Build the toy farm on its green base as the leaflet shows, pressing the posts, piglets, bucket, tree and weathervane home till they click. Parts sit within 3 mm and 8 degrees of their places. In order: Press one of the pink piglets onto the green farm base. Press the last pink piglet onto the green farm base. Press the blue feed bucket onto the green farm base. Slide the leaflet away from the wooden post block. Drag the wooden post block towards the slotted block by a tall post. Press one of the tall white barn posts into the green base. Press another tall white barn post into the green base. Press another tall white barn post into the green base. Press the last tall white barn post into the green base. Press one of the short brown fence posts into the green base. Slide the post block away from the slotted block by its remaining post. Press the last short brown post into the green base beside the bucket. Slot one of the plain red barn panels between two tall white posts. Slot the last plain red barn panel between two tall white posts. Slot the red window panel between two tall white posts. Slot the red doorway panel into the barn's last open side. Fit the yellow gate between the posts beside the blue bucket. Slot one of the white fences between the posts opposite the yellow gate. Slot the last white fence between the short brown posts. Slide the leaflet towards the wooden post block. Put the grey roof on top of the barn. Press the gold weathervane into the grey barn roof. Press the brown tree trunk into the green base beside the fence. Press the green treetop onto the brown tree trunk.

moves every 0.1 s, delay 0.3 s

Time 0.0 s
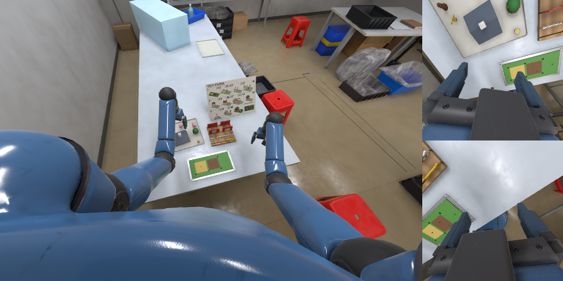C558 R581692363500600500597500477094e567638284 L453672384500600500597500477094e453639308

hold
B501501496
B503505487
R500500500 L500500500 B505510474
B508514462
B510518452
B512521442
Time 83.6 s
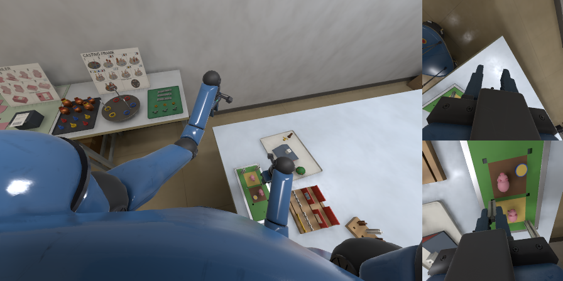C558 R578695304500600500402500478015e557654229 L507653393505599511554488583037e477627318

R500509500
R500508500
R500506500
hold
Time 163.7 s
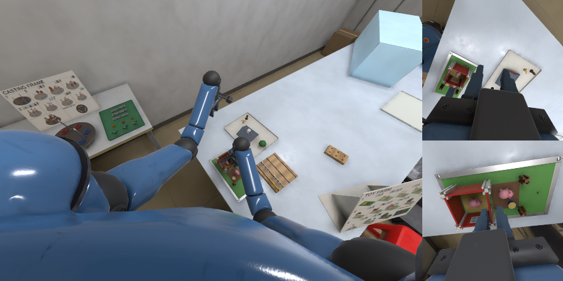C558 R542696329500600500567500426018e555652252 L508653393505599511554488583037e478627318

R553514478499462499500
R553516479499462499500
R552519479500463499500
R552521478500464499500
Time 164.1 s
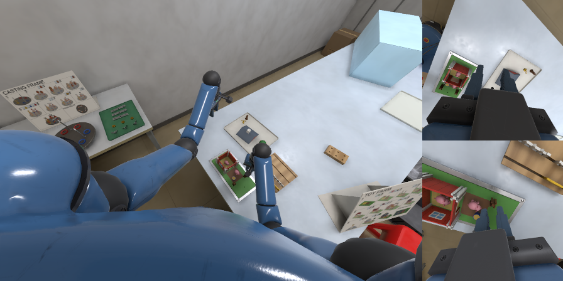C558 R562698321499600500594501466018e558653243 L507653393505599511554488583037e477627318

R551521479500465499500
R547520480500467499500
R536516485500475499500
R523511490500484499500
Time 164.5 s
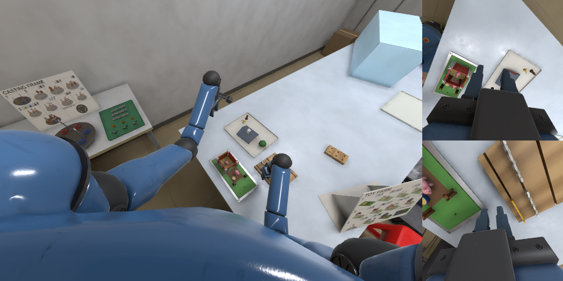C558 R585706312499600500598501521018e559654236 L508653393505599511554488583037e477627318

R511505495500491499500
hold
hold
hold
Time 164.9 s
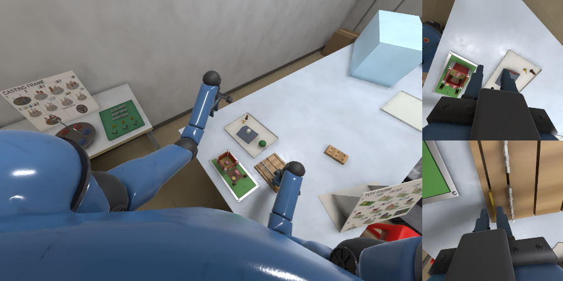C558 R598712306499600500585500553018e559654236 L507653393505599511554488583037e477627318

R500506500
R501511501
R501512501
R500511500
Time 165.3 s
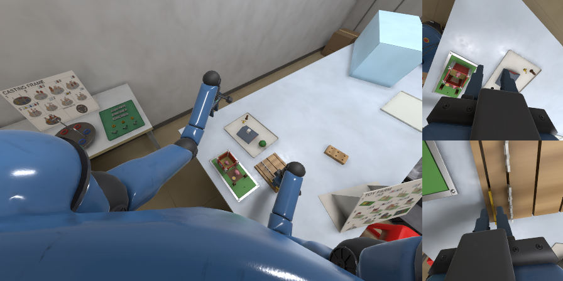C558 R598712306500600500585500553018e560654236 L508653393505599511554488583037e477627318

hold
hold
R500500499500501500482
hold
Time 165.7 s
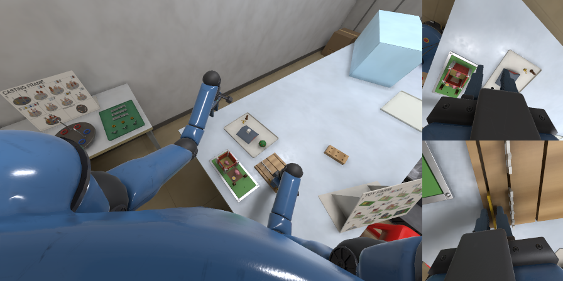C558 R598718306500600500585500553018e560654236 L507653393505599511554488583037e477627318

R500500500
hold
hold
hold
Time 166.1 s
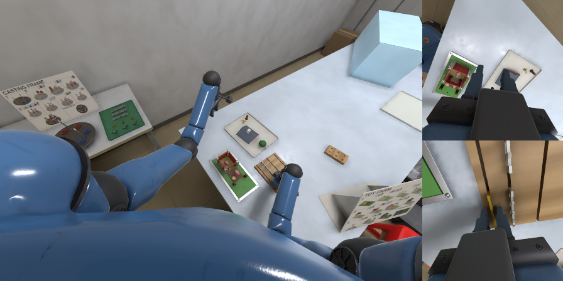C558 R598718306500600500585500552018e560654236 L508653393505599511554488583037e477627318

hold
hold
R500491500
R499482500
R495474500
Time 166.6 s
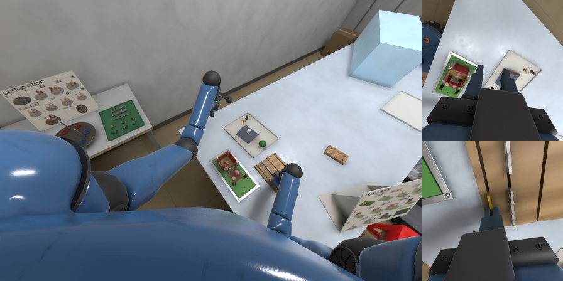C558 R598718306500600500585500552003e560654236 L508653393505599511554488583037e477627318

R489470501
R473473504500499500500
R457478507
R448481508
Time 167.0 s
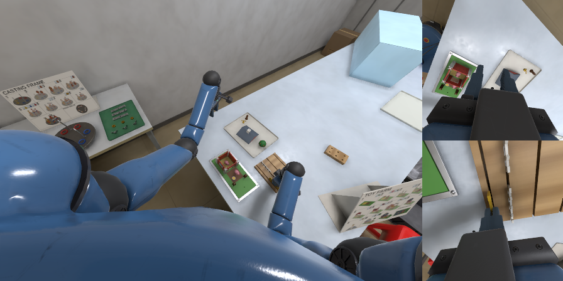C558 R597710306500600500585500552003e559654235 L507653393505599511554488583037e477627318

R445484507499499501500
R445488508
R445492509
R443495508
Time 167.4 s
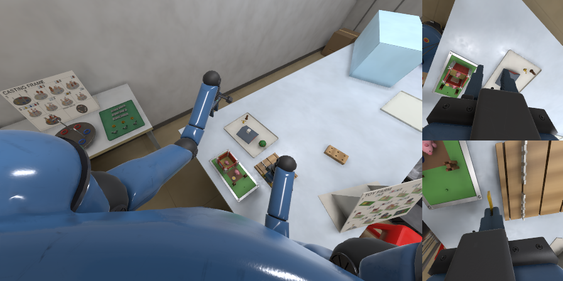C558 R581700309501600500585499553004e558654233 L508653393505599511554488583037e477627318

R443498508500499501500
R445502508
R448504508
R460504506
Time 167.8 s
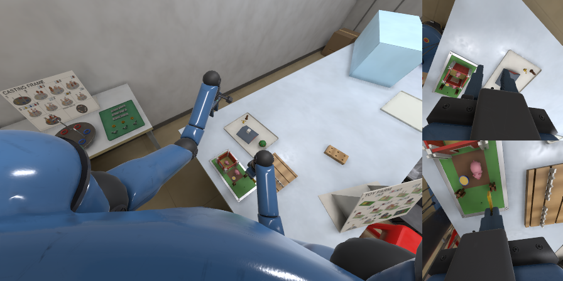C558 R556696312501600500584499554003e558654234 L507653393505599511554488583037e477627318

R475503504
R488502502
hold
hold
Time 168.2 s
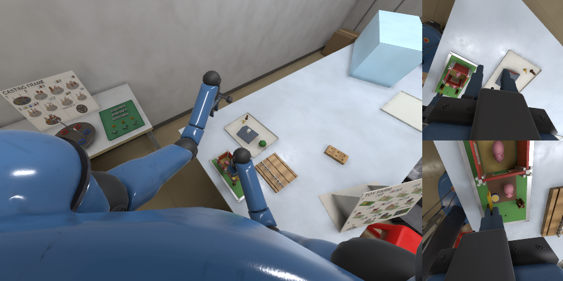C558 R535697316501600499584500555003e556653240 L508653393505599511554488583037e478627318

hold
R500504500501499500500
R500508500501499499500
R500512500
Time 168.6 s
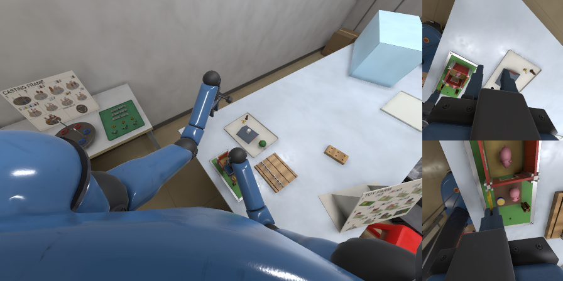C558 R532698316500600500584500555003e555653241 L507653393505599511554488583037e477627318

R500515500
R500520500
R500524500
R500525500
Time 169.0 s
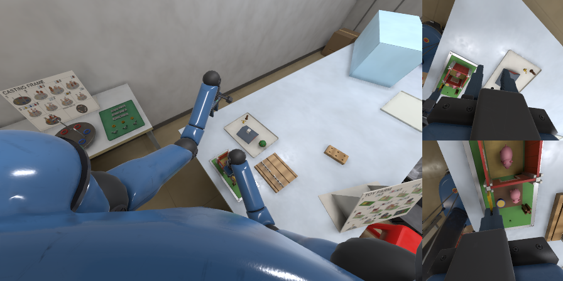C558 R532701316501600500583499555003e556653241 L508653393505599511554488583037e477627318

R500523500
R500517500
R500510500
hold
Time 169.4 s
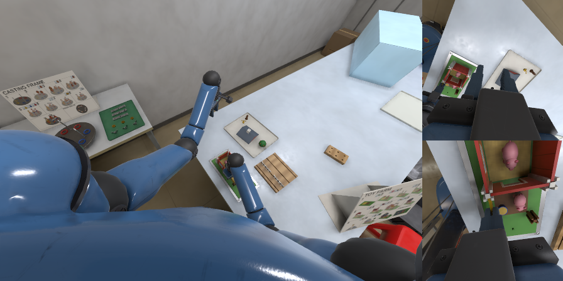C558 R532711316501600500583499555003e556653240 L508653393505599511554488583037e477627318

hold
hold
R500501499500500500510
hold
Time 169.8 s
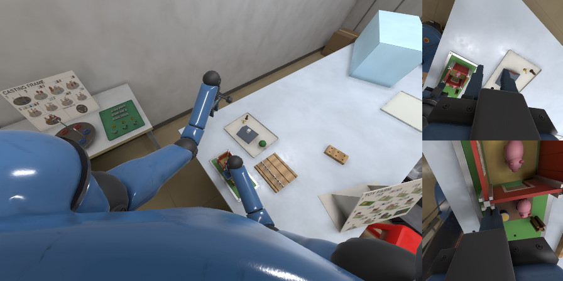C558 R532716317501600501583499555003e556653240 L508653393505599511554488583037e477627318

hold
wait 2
R500500500
hold
hold
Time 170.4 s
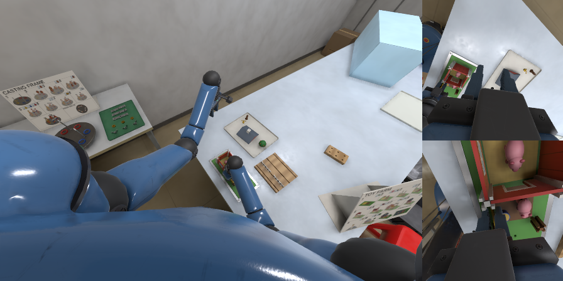C558 R532716316501600501583499555013e556653240 L508653393505599511554488583037e477627318

R500490500
R503481501500500500505
R514475504
R528474508499500501500
R542482513499501501500
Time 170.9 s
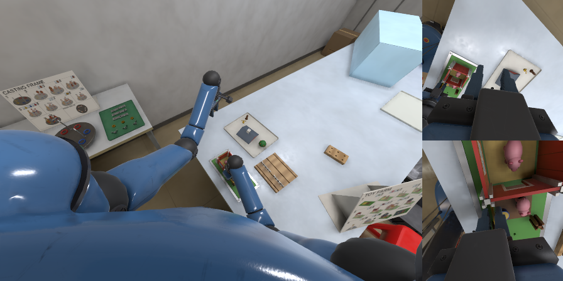C558 R532714316501600501583499555013e556653240 L508653393505599511554488583037e477627318

R552491516
R555497517
R555500516500501499500
R555505516
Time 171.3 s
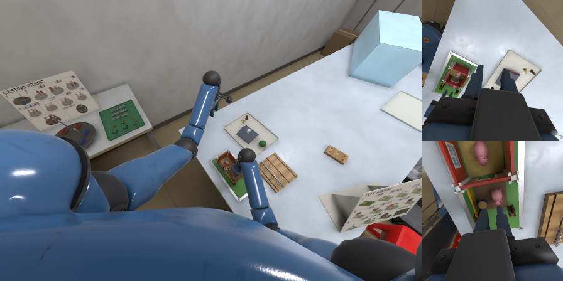C558 R547705321499600500584501555018e557653241 L508653393505599511554488583037e477627318

R555510516
R553513516
R550513515500501499500
R538510512
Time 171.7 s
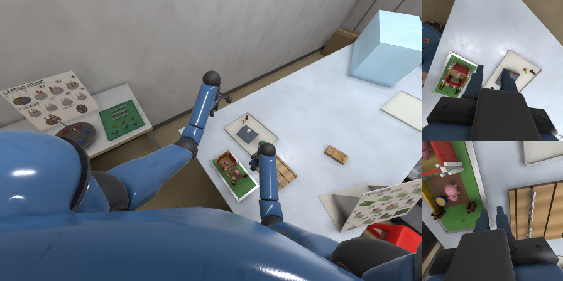C558 R571706328499600500584501554018e560652248 L508653393505599511554488583037e477627318

R524507508
R511504503
hold
hold
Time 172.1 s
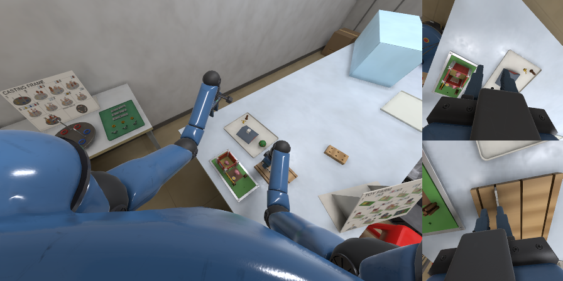C558 R590711333499600499585501553018e565650257 L507653393505599511554488583037e477627318

hold
R500506501
R500512501
R500513501
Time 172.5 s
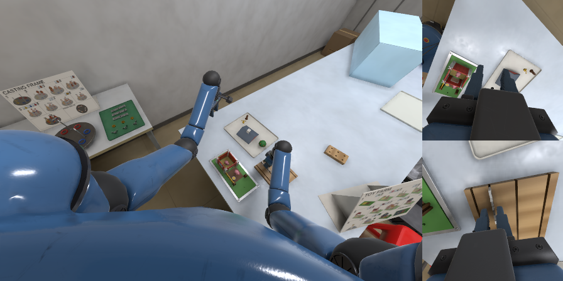C558 R592711334500600500585500553018e567650258 L508653393505599511554488583037e477627318

R500512500
R500507500
hold
hold
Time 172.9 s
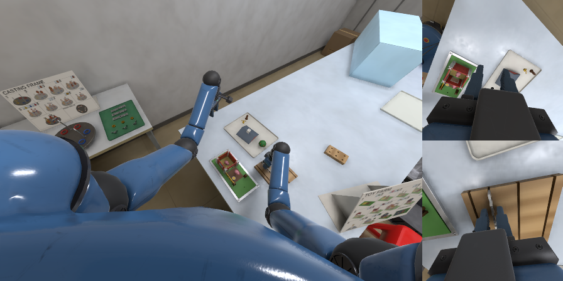C558 R592716334500600500585500553018e567650259 L507653393505599511554488583037e477627318

R500500500500501500482
hold
hold
hold
hold
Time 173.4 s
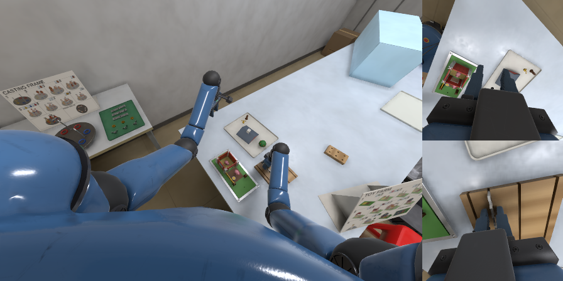C558 R592718334500600500585500553018e567649259 L508653393505599511554488583037e477627318

hold
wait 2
R500491500
R499482500
R495475499
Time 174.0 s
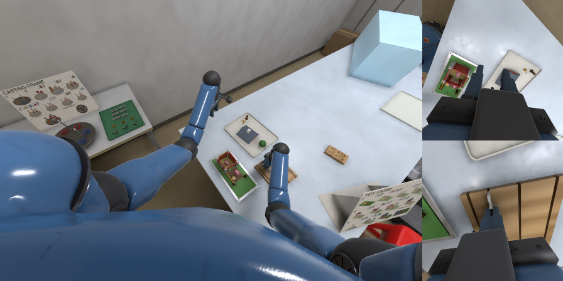C558 R592718334500600500585500552003e567649259 L508653393505599511554488583037e477627318

R489471497500499500500
R473473495
R456478494500499500500
R448482493
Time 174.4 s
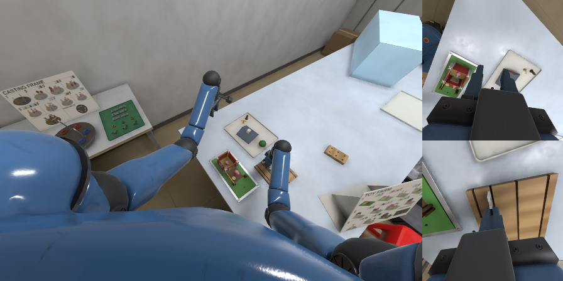C558 R591709334500600500585500553003e566650258 L507653393505599511554488583037e477627318

R446485492499499501500
R446489492
R450493493500499501500
R463498494
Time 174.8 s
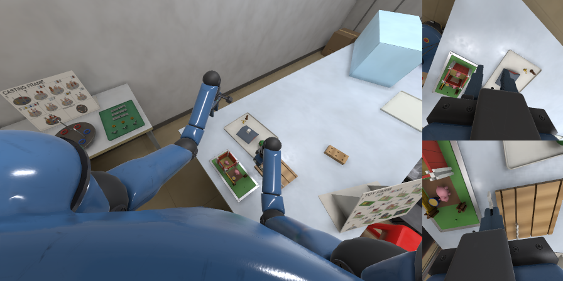C558 R572699332501600501584499554003e561651253 L508653393505599511554488583037e477627318

R476502496500499501500
R488502498
hold
hold
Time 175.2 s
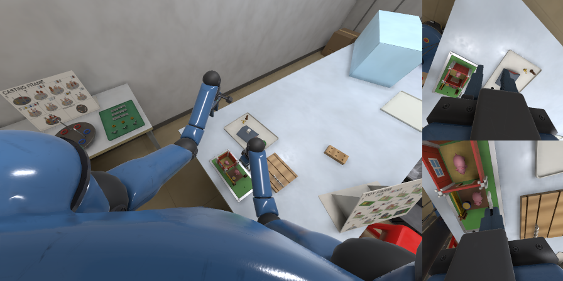C558 R553697329500600500583499555003e557652250 L508653393505599511554488583037e477627318

R500500500
R500501500
R499504500
R499508500499501500500
R499512500
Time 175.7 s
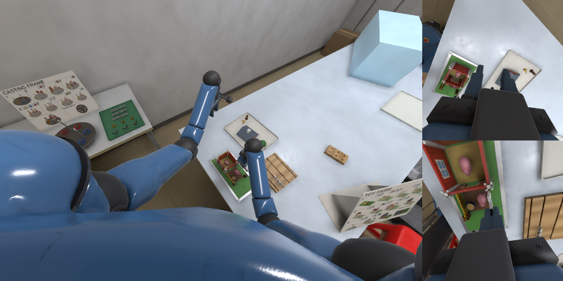C558 R551697329500600500583500556003e557652250 L507653393505599511554488583037e477627318

R500515500
R500520500
R500524500
R500525500
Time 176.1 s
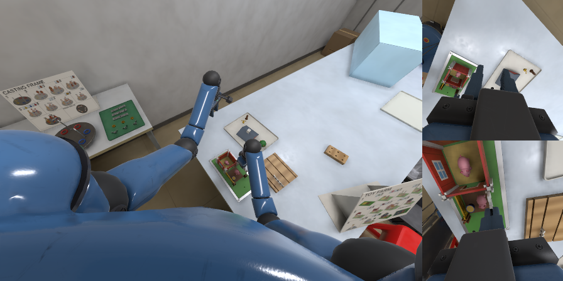C558 R551701329500600499584501555003e557652250 L508653393505599511554488583037e477627318

R500523500
R500517500
R500510500
hold
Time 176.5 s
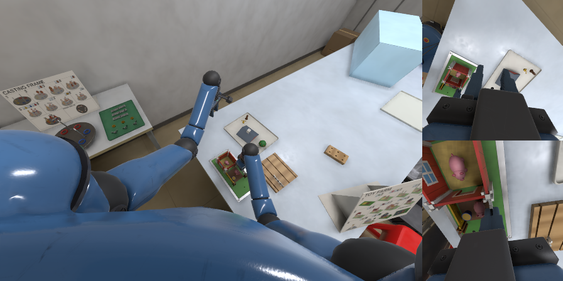C558 R551711329500600499584501555003e557652250 L508653393505599511554488583037e477627318

hold
R500501499500500500510
R500501499500500500509
hold
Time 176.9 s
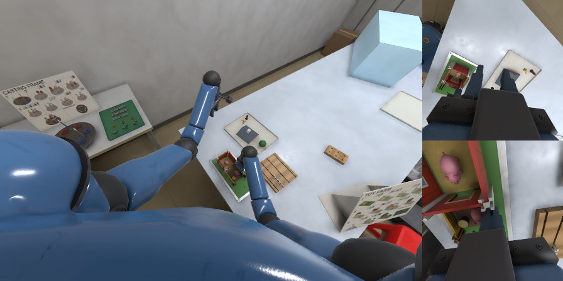C558 R551716329500600499584500555003e557652250 L508653393505599511554488583037e477627318

hold
hold
hold
hold
hold
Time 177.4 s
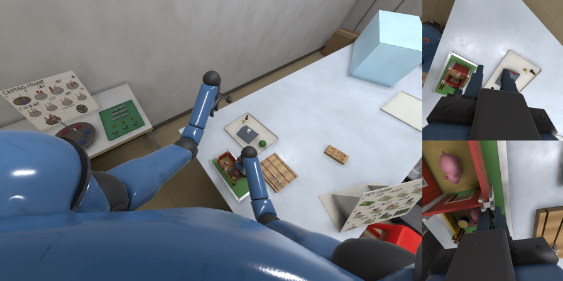C558 R551717329500600499584500555012e557652250 L508653393505599511554488583037e477627318

R500493500
R500486500
R500483500
R501485500500500500506
R508490498
R518494495
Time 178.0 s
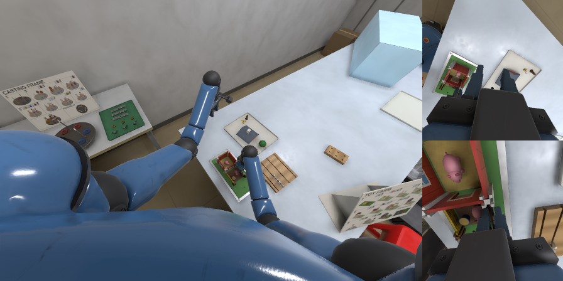C558 R551714329500600499584500555012e557652249 L508653393505599511554488583037e477627318

R533495489
R546496485
R552497484501501499500
R554499483
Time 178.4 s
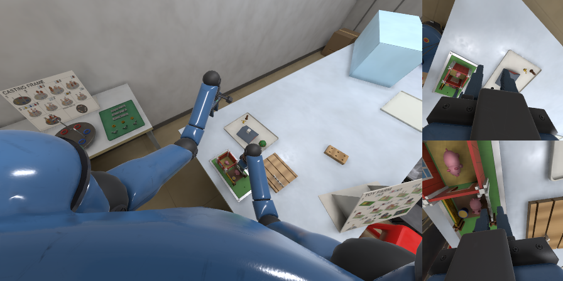C558 R555709328500600500584500555018e558652248 L508653393505599511554488583037e477627318

R555502482
R555505482500501500500
R553507483
R550508485
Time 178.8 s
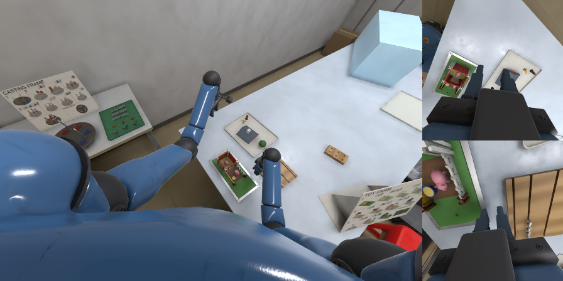C558 R576707321500600500584500554018e560653242 L507653393505599511554488583037e477627318

R538506488
R524504493
R512502497
hold
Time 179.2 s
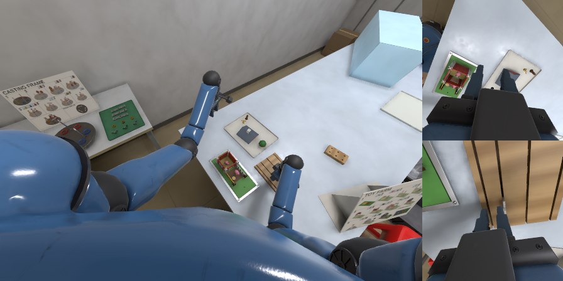C558 R600710313499600501585501553018e563653242 L508653393505599511554488583037e477627318

hold
hold
R500506500
R501512500500501500500
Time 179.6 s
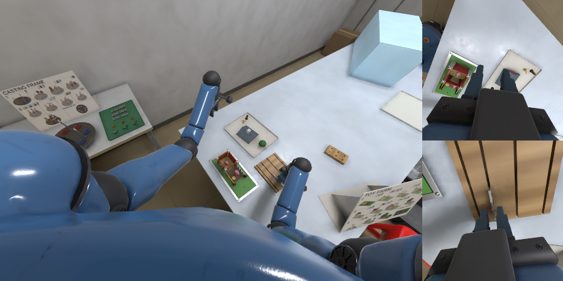C558 R606711311500600501585500553018e564653243 L507653393505599511554488583037e477627318

R501514500
R500512500
R499507500
hold
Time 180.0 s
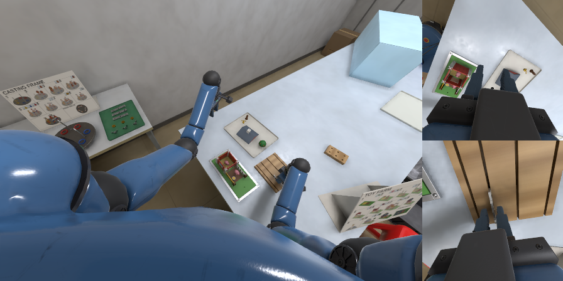C558 R606714311500600500585500553018e564653243 L508653393505599511554488583037e477627318

hold
R500500500500500500482
hold
hold
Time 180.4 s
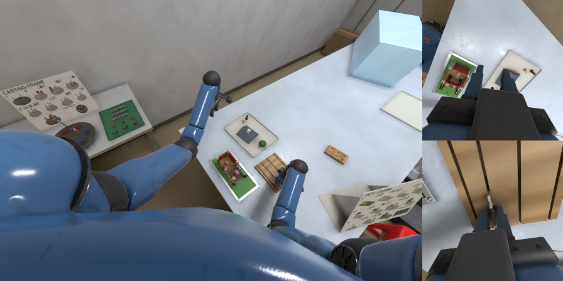C558 R606718311500600500585500553018e564653243 L508653393505599511554488583037e477627318

hold
hold
hold
hold
hold
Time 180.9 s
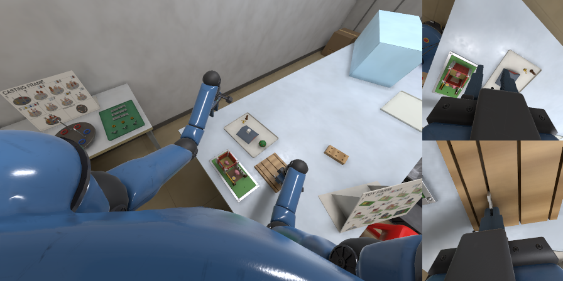C558 R606718311500600500585500553004e564653243 L508653393505599511554488583037e477627318

R500491500
R500481500
R496475499500502500500
R490473499499507500500
R475479500499518500500
R461487501500530500500
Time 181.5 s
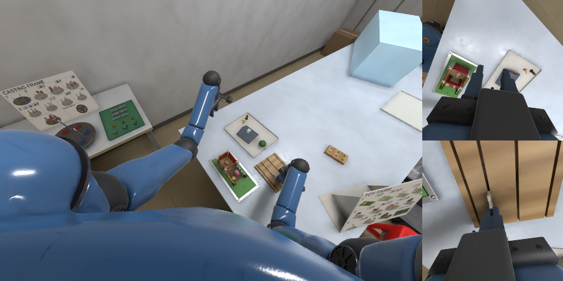C558 R606714311500600501585500553003e564653243 L507653393505599511554488583037e477627318

R453493501500535500500
R452495501500536501500
R452496501500537501500
R451498502500537501500
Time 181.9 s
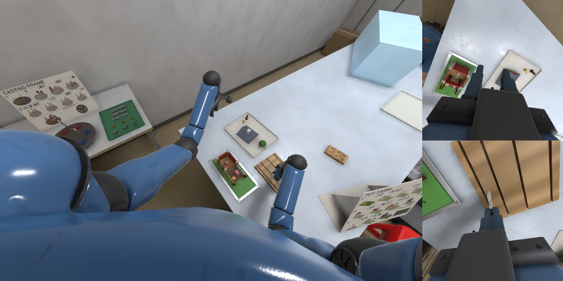C558 R596704311501600500596499528003e561653239 L507653393505599511554488583037e477627318

R451500501500537501500
R452501501501536501500
R452504501501536501500
R454506501500534501500
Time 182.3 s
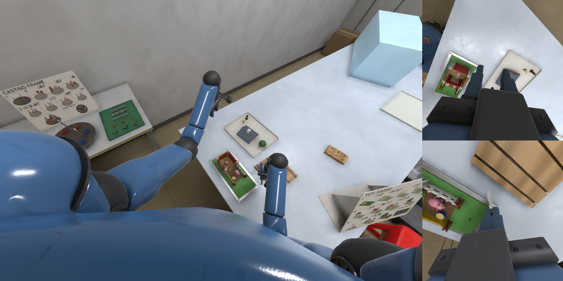C558 R574703312501600500596499472003e558654235 L508653393505599511554488583037e477627318

R465506501500526501500
R478505501500517501500
R489503500500509501500
hold
